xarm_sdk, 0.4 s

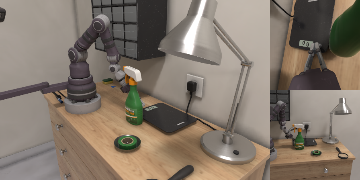R 237 165 772, 53 33 -78, 37 -92 -14, 0. Camera 897 -348 1142, -76 55 -34, 59 80 -2
arm.set_servo_cartesian([237.3, 164.8, 771.8, -170.0, -37.5, 16.0])
arm.set_gripper_position(0)

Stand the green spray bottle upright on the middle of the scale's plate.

arm.set_servo_cartesian([203.8, 170.1, 801.7, -168.1, -27.7, 19.0])
arm.set_gripper_position(4)
